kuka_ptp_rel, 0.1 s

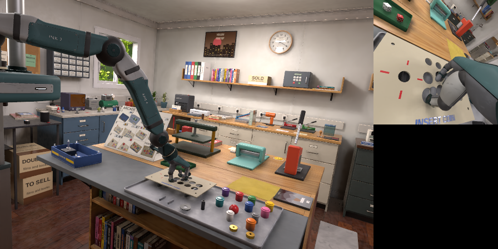R joints -51 85 68 -10 0, 453 518 29, 0 0 -100, 62 78 0, 10, tips 18 29 107, 18 62 108, 7 44 63. Torso joints 860. Base. Camera 851 -404 452, -38 91 -16, 91 40 9

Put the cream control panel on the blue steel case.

PTP_REL {A1 0.00, A2 -0.70, A3 0.71, A4 -0.01, A5 0.00}
GRIP(0.0)
